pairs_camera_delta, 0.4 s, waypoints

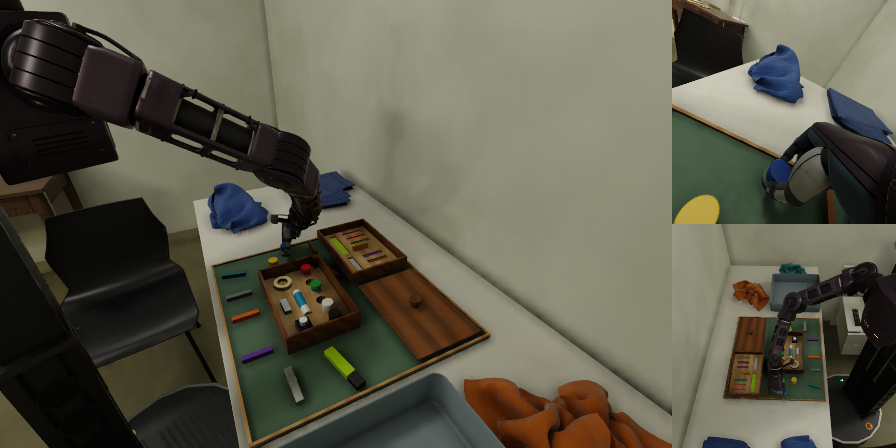R -153 66 982, -22 89 41, -30 -46 84, 12, tips 13 21 104, 13 55 105, 6 36 60, -8 34 53, -18 33 48. Base. Camera 573, -3 -87 -49

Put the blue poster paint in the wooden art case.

position x=+5 y=-30 z=-29 rotation rx=+0.1 ry=+1.7 rz=+1.0 grip=-12 thumb thumb_x=+1 thumb_y=+14 thumb_z=-4 index index_x=+2 index_y=-13 index_z=-3 middle middle_x=+0 middle_y=+0 middle_z=-5 ring ring_x=+0 ring_y=+0 ring_z=-2 little little_x=+0 little_y=+0 little_z=-3 | base forward=+0 left=+0 turn_left=+0.0
